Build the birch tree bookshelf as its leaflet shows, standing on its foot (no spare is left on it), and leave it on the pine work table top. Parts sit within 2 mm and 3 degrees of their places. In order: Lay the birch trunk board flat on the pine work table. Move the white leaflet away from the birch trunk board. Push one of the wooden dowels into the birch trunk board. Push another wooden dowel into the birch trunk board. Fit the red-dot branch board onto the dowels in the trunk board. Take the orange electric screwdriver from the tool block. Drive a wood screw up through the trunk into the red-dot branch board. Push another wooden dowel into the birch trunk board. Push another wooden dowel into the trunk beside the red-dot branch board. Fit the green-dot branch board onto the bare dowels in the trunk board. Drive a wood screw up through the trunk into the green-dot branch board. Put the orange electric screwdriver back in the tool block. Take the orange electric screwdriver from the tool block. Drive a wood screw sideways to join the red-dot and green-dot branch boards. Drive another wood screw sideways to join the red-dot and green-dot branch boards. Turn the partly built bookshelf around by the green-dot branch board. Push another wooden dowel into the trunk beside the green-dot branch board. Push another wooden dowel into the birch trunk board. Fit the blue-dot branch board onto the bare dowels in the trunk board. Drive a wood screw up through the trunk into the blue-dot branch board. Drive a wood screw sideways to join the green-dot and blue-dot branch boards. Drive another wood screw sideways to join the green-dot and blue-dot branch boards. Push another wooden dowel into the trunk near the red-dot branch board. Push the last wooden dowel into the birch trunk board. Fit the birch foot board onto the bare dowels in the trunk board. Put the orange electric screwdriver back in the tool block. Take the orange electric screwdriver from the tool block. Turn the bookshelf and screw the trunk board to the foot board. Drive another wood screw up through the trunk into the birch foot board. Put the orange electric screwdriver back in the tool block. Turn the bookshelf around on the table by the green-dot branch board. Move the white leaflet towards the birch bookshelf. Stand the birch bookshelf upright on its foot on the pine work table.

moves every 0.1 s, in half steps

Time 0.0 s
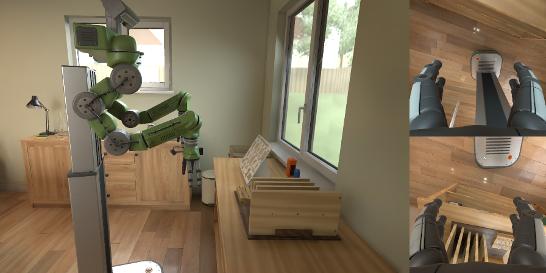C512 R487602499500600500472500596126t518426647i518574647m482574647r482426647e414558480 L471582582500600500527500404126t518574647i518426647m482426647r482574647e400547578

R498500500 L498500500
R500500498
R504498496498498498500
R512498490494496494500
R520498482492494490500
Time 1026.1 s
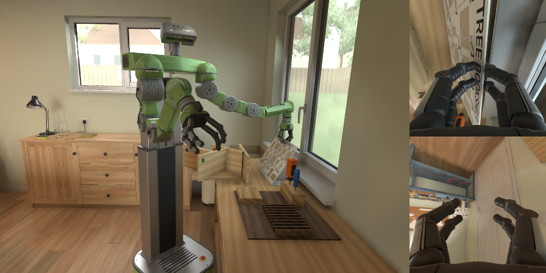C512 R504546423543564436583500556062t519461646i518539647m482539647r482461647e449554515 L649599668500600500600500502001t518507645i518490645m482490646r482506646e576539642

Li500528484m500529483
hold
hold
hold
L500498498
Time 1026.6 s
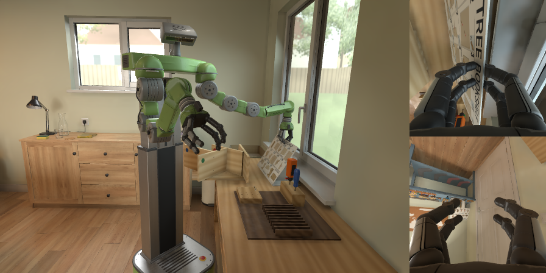C512 R504546423543564436583500556062t519461646i518539647m482539647r482461647e449554515 L649598668499600500600501502000t518506645i518491645m482490646r482506646e576538642

hold
L500498500
hold
hold
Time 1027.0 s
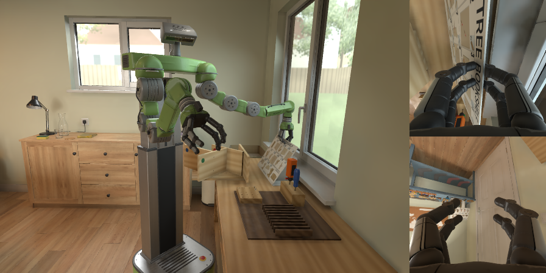C512 R504546423543564436583500556062t519461646i518539647m482539647r482461647e449554515 L649599668499600500600501502000t518506645i518491645m482490646r482506646e577537642

hold
L486490500
L470482500
L456476500
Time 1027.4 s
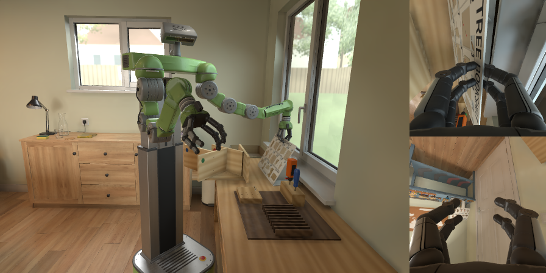C512 R504546423543564436583500555062t519461646i518539647m482539647r482461647e449554515 L647597668499600501600501502000t518506645i518491645m482490646r482505646e574541642

L448472500
L444470500
L442470500
L440470500
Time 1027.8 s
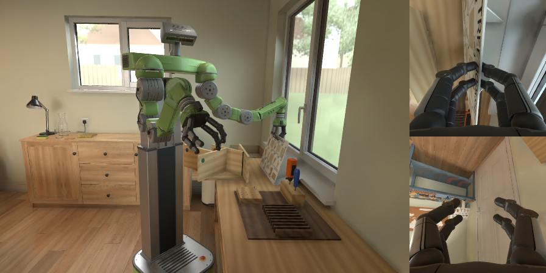C512 R504546423542564436583500555062t519461646i518539647m482539647r482461647e449554515 L634591668501600501600499502000t518505645i518492645m482491646r482504645e566550640

L440470500m500529483r500474483
L444470500
L452472500
L464478500t500484491i500528483r500475485
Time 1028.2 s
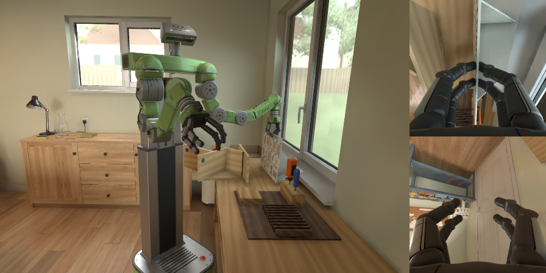C512 R504546423543564436583500555062t519461646i518539647m482539647r482461647e449554515 L624586667501600501600499502000t518504644i518491645m482491646r482504644e558552639

L474484500
hold
L494494500
hold
